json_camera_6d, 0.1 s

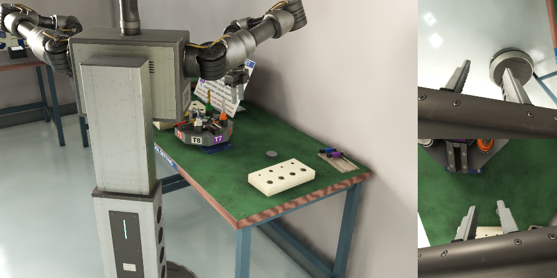R 123 -171 1791, 7 89 46, 66 -39 64, 34. L -583 -227 1926, 0 90 45, 98 8 -17, 58. Base. Camera 889, 0 -89 -45
{"right": {"position": [0.123, -0.171, 1.791], "rotation": [-0.749, -0.258, 0.611, 0.659, -0.387, 0.645], "gripper": 0.034}, "left": {"position": [-0.583, -0.227, 1.926], "rotation": [0.186, -0.438, 0.879, 0.983, 0.078, -0.168], "gripper": 0.058}, "base": [0.000, 0.000, 0.000]}

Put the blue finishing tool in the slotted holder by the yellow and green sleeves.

{"right": {"position": [0.190, -0.167, 1.783], "rotation": [-0.491, -0.361, 0.793, 0.865, -0.306, 0.397], "gripper": 0.034}, "left": {"position": [-0.583, -0.227, 1.926], "rotation": [0.186, -0.439, 0.879, 0.983, 0.078, -0.168], "gripper": 0.058}, "base": [0.000, 0.000, 0.000]}
